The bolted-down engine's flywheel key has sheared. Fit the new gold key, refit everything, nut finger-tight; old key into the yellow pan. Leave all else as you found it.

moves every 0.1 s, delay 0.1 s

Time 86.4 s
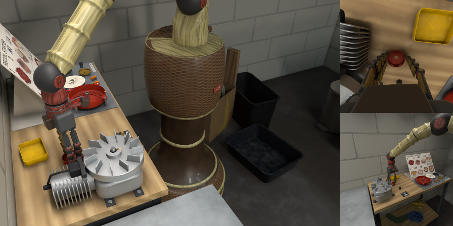C536 R416673432500600501435500576064e465551509

R500472501
R500462501
R500454501
R500449501
R503451500500501500500
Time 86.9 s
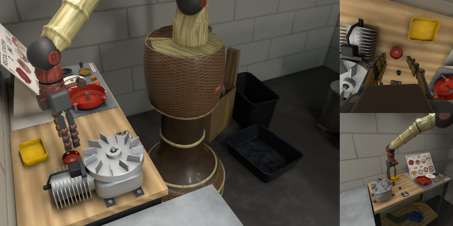C536 R416654432500600500435500576064e467542512

R515461493500503500500
R530475486500506500500
R540488481501507500500
R543495479501508500500
R544498479500508500500
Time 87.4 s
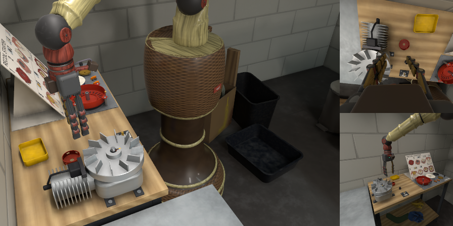C536 R430640425500600500442499582064e475534513

R544498480500508500500
R542497481500508500500
R538498482499507499500
R529501487499505499500
R519502492500504499500
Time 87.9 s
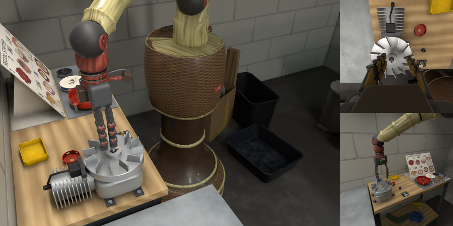C536 R452640414500600500454500589064e486534508

R509501497
hold
hold
R500497502499500500500
R500498502
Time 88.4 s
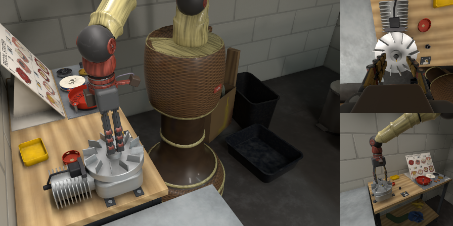C536 R456641412500600501457500590064e488536506

hold
R500499502500500500491
hold
hold
hold
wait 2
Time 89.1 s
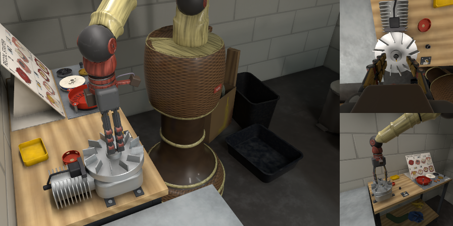C536 R456641413500600500457500590064e488535506

hold
hold
hold
hold
R500506501500498500500
R500514501500497500500
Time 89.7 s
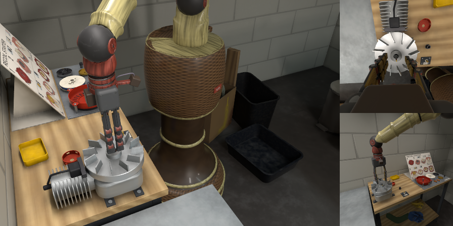C536 R456641413500600500457500590055e488535506

R500515502
R500510501
R500508502
R501508503
R500504502
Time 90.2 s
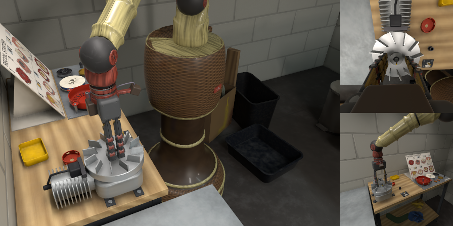C536 R456648412500600501455500589055e488539504

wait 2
R500498502
R500498502500500500460
R500498502500500500460
R500498501499500500460
hold
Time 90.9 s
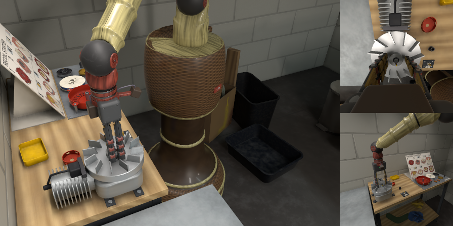C536 R456650412500600500455500589055e487539504

R500498502500500500500
R500499502500500500460
R500499502500500500460
R500498502500500500460
R500498502500500500490
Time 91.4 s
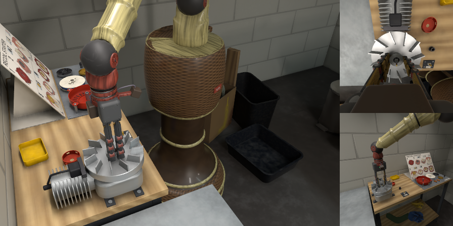C536 R456650412500600500455500589043e488539504

R500498502500500500490
R500497502500500500490
R500492502
R500486502
R500480501
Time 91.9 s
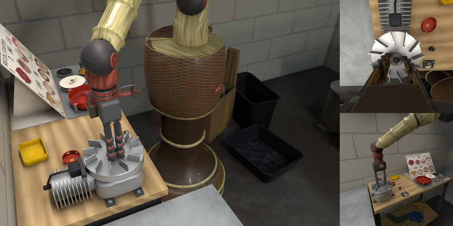C536 R456649412500600500455500589042e488539505

R500475501
R500467501
R499462502
R493458507
R486460516
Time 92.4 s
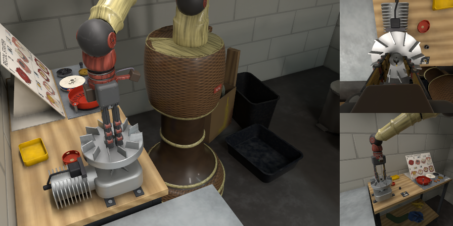C536 R456636413500600500455500589042e489533507

R477471527
R469486537
R466496541
R465496540501501500500
R466495539
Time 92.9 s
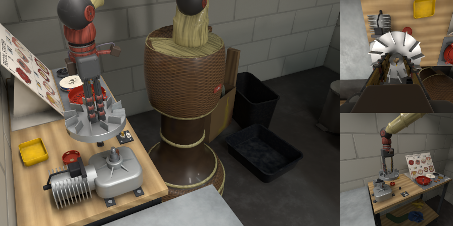C536 R441628429500600500455500589042e484524519

R467495540
R467494540
R467494541500501500500
R466495540
R466497539
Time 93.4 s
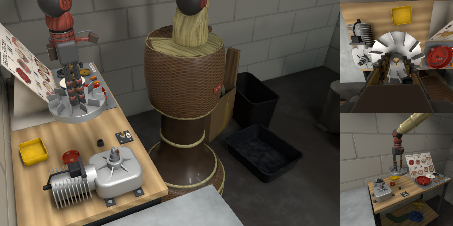C536 R422628450500600500456500590042e477518530

R470506536
R475516530
R486531518
R496542506
R502549501
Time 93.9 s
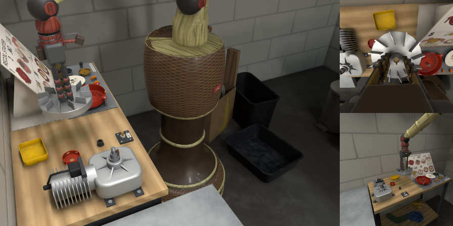C536 R409639465500600500456500590042e470519536

R503547500
R503542501
R502535501
R501524501
R501514501
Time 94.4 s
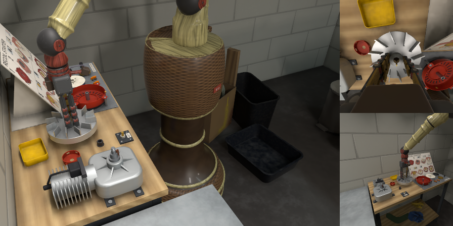C536 R409664465500600501456500590042e464530529

R501508500
R501505501
R501501501
hold
hold
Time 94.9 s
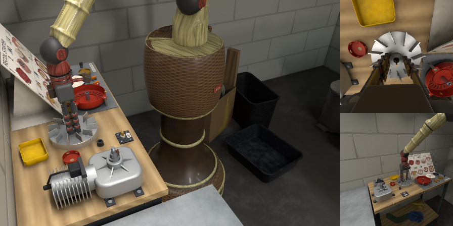C536 R409669465500600500456500590042e463534527

hold
hold
R500498501500500500512
hold
hold
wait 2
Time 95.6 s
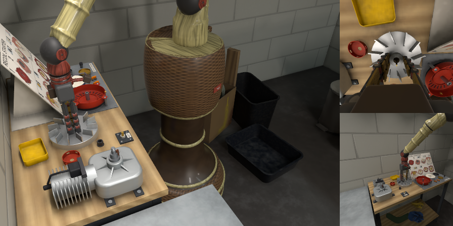C536 R409669465500600500456500590044e463534527

hold
R501500501
hold
R501496501
R501489501
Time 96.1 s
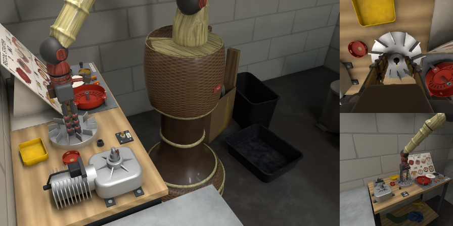C536 R409669464500600500456500590055e463534527

R500481501
R500473501
R504470500499500501500
R510471497498500504500
R518477492496500508500
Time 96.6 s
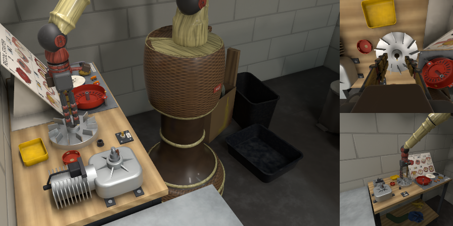C536 R410658464498600499456500590055e466528530

R525485488495500512500
R531491486494500515500
R532494485493500516500
R532493484492500516500
R532493485492500516500
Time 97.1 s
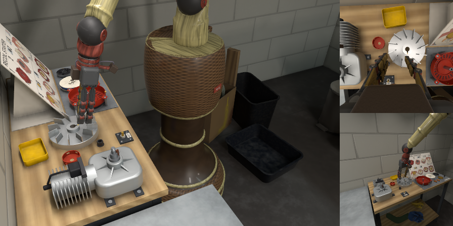C536 R425652457474596488456499590055e482518534

R532493485492500516500
R532494485492500516500
R532493485492500516500
R532493485493500516500
R532493485492500516500
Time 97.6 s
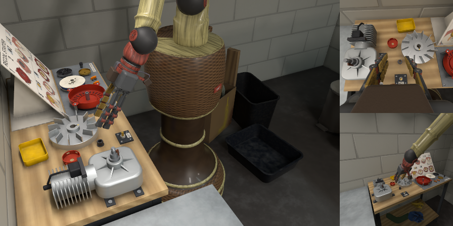C536 R443649448447581475456499590055e500520538

R531493484492499516500
R530493484492499516500
R530493484492500516500
R527495481492500516500
R522498476492499516500
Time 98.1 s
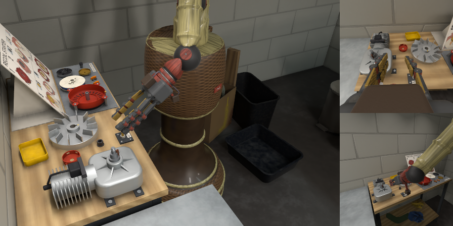C536 R461646439426557464456500590055e514530537

R514502470492500515500
R508505464492500515500
R503507466494500514500
R502506474495499511500
R500502485496499507500
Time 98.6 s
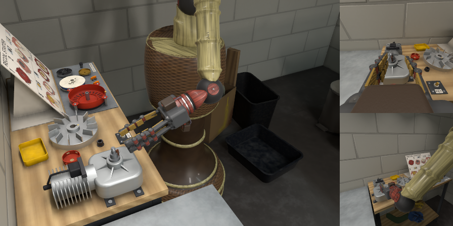C536 R467649421414531459457500590055e522549523

R499499496
hold
hold
hold
hold
